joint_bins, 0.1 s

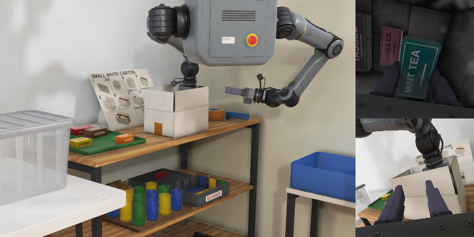R joints 53 71 -123 113 52 32 -114, 375 -186 212, 51 85 14, 85 -49 -16, 40. L joints 85 -12 -118 50 -66 13 7, 535 -57 91, 0 0 -100, 52 -86 0, 54. Torso joints 562. Base. Camera -1909 893 551, 92 -34 -19, -34 -94 1

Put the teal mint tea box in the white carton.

128 128 128 128 128 128 128 109 123 125 125 120 131 128 125 134 128 128 128 128
